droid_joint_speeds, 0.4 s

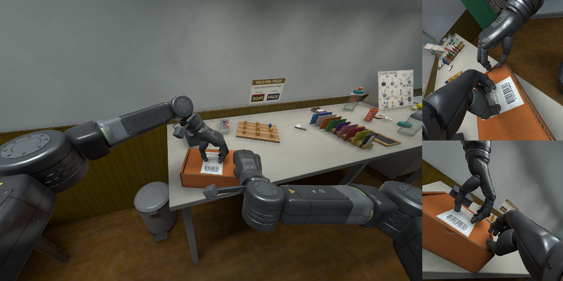R joints 88 36 -83 131 9 -98 86, 533 -95 92, 57 -3 -82, 82 -3 58, 13, tips 15 35 123, 21 63 125, 4 63 125, -12 64 122, -28 66 109. L joints 109 18 -92 66 124 -67 -49, 576 -13 89, 0 -1 -100, 4 100 -1, 37, tips 13 -20 124, 21 -72 125, 4 -72 126, -12 -73 122, -28 -75 110. Torso joints 169. Base. Camera 181 -2 446, 82 -1 -57, -1 -100 0

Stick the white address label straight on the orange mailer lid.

[-0.01, 0.00, -0.01, -0.01, -0.01, 0.01, 0.01, 0.75, 0.000, -0.010, 0.001, 0.000, 0.000, 0.000, 0.000, 0.000, 0.000, 0.000, 0.000, 0.000, 0.000, 0.000, 0.000, 0.06, 0.31, -0.06, 0.61, -0.07, 0.18, 0.26, 0.62, 0.006, -0.002, -0.001, 0.000, 0.000, 0.000, -0.001, 0.003, 0.000, 0.000, 0.000, 0.000, 0.000, 0.000, 0.000, 0.002, 0.000, 0.000, 0.000]
